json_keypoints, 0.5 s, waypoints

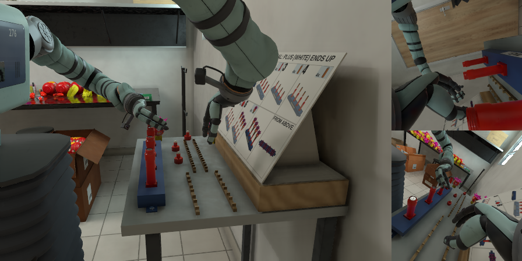R 520 -70 932, -24 1 -97, 4 100 0, 30, tips 13 18 105, 18 60 105, 4 61 105. L 423 84 916, 80 -39 -45, 23 90 -36, 37, tips 13 -15 105, 18 -64 106, 3 -64 105. Base. Camera 405 -629 1107, 14 95 -28, 99 -15 0
{"right": {"points": [548.2, -71.1, 1048.5, 518.7, -95.3, 932.0, 521.0, -44.9, 931.8], "thumb": [13.0, 17.6, 104.5], "index": [18.1, 60.5, 105.3], "middle": [3.9, 60.8, 105.4]}, "left": {"points": [327.4, 131.2, 970.2, 430.1, 110.0, 905.4, 416.8, 58.9, 925.8], "thumb": [12.7, -15.0, 104.6], "index": [18.2, -64.4, 105.5], "middle": [3.1, -64.1, 105.2]}, "base": [0.0, 0.0, 0.000]}

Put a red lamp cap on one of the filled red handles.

{"right": {"points": [547.5, -70.8, 1049.0, 518.2, -94.9, 932.4, 520.5, -44.6, 932.3], "thumb": [13.1, 17.0, 104.6], "index": [18.1, 60.0, 105.4], "middle": [3.9, 60.4, 105.4]}, "left": {"points": [413.0, 142.1, 985.5, 457.3, 148.4, 870.5, 480.0, 100.2, 890.8], "thumb": [12.8, -14.7, 104.6], "index": [18.2, -64.5, 105.5], "middle": [3.1, -64.2, 105.2]}, "base": [-0.2, -0.4, 0.000]}
